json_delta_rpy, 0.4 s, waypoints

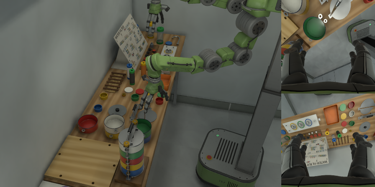R 645 89 422, 0 0 -100, 0 100 0, 126, tips 18 -74 147, 18 74 147, -18 74 147, -18 -74 147. L 430 566 237, -1 -1 -100, -41 -91 1, 126, tips 18 74 147, 18 -74 147, -18 -74 147, -18 74 147. Base. Camera -17 1603 1224, 35 -69 -63, -89 -45 -1

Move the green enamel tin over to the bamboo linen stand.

{"right": {"position": {"x": 0.2, "y": 0.1, "z": 0.1}}, "left": {"position": {"x": 44.3, "y": 42.8, "z": -50.3}, "rotation": {"roll": 0.6, "pitch": -0.5, "yaw": -33.0}}}
